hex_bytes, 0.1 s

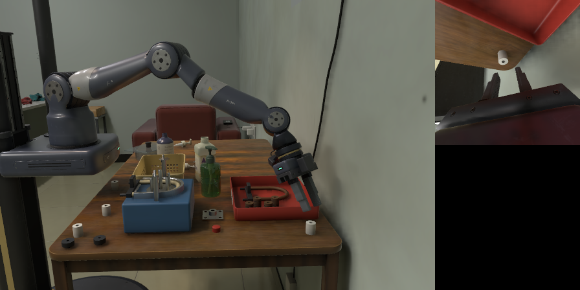R 225 339 795, 34 87 -37, 74 0 67, 36. Base. Camera 414, 0 23 97, 100 2 0

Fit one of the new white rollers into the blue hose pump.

8147F3835800800800ACB800800800
